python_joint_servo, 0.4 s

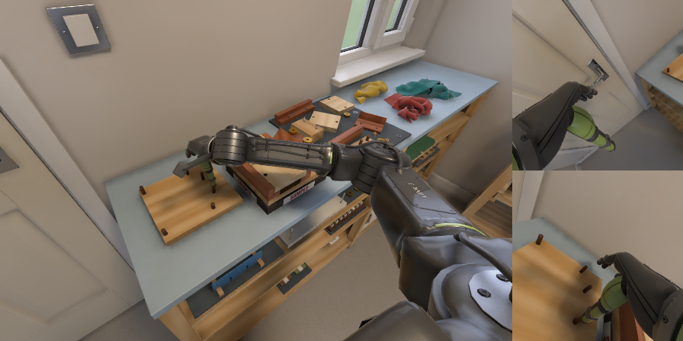R joints 67 38 -73 102 30 -63 57, 594 -116 69, 27 4 -96, 94 18 27, 96, tips 12 -13 122, 24 106 124, 7 106 125, -10 40 66, -21 39 59. L joints 109 64 -72 102 83 -93 36, 479 328 318, 0 0 -100, -100 0 0, 96, tips 15 12 123, 21 -106 124, 4 -106 125, -13 -107 122, -28 -104 102. Torso joints 339. Base. Camera 93 -36 513, 65 -33 -68, -45 -89 0
right.servo_j([1.176, 0.671, -1.269, 1.780, 0.531, -1.107, 1.003])
right.gripper.move(0.096)
right.move_thumb(0.012, -0.013, 0.122)
right.move_index(0.024, 0.106, 0.124)
right.move_middle(0.007, 0.106, 0.125)
right.move_ring(-0.010, 0.040, 0.066)
right.move_little(-0.021, 0.039, 0.059)
left.servo_j([1.897, 1.123, -1.250, 1.774, 1.442, -1.629, 0.624])
left.gripper.move(0.096)
left.move_thumb(0.015, 0.012, 0.123)
left.move_index(0.021, -0.106, 0.124)
left.move_middle(0.004, -0.106, 0.125)
left.move_ring(-0.013, -0.107, 0.122)
left.move_little(-0.028, -0.104, 0.102)
torso.move(0.339)
base.move(0.000, 0.000, 0.000)

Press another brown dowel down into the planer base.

right.servo_j([1.144, 0.676, -1.277, 1.781, 0.478, -1.079, 1.031])
right.move_thumb(0.020, -0.010, 0.123)
right.move_middle(0.007, 0.107, 0.125)
left.servo_j([1.897, 1.121, -1.250, 1.770, 1.442, -1.629, 0.623])
